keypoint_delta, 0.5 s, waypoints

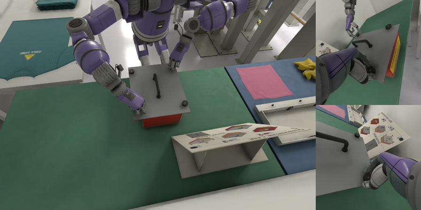R -80 608 359, 0 100 0, 90 0 -43, 24, tips 14 23 125, 24 60 126, 6 64 126, -10 41 65. L 104 609 642, 0 100 -1, 55 1 84, 17, tips 20 -28 124, 23 -64 126, 6 -56 124, -11 -43 55. Base. Camera 731, 2 84 54, 100 -2 0

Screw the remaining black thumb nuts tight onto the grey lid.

R500501500522499498479499501t506546479i495478490m499475488r500500496 L500500500493500487508500512t490459479i497526489m499510495r500500500 B500500500
